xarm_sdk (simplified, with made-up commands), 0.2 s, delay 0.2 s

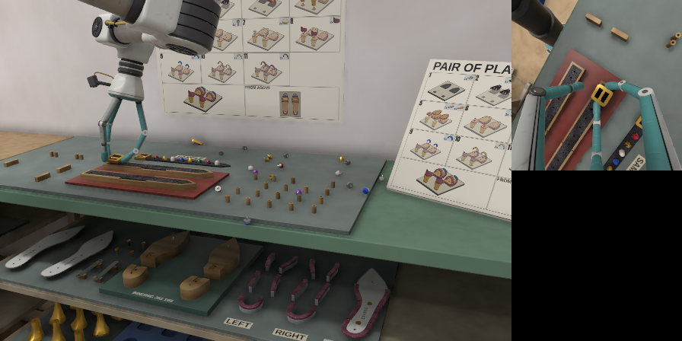R 469 -102 48, -27 14 -95, 96 5 -27, 44, tips 0 -36 200, 26 11 201, -18 11 198. Base. Camera -452 -863 361, 88 37 -30, 38 -93 -3
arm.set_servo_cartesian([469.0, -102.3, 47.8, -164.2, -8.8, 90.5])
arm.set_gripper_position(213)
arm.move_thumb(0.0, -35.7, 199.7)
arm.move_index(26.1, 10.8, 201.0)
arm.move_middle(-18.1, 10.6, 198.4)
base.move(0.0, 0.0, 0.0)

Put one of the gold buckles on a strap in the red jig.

arm.set_servo_cartesian([469.0, -101.6, 49.3, -163.9, -9.4, 90.6])
arm.set_gripper_position(142)
arm.move_thumb(0.0, -35.9, 199.7)
arm.move_index(15.4, 9.4, 198.6)
arm.move_middle(-6.2, 8.9, 195.2)
base.move(0.0, 0.1, 0.0)
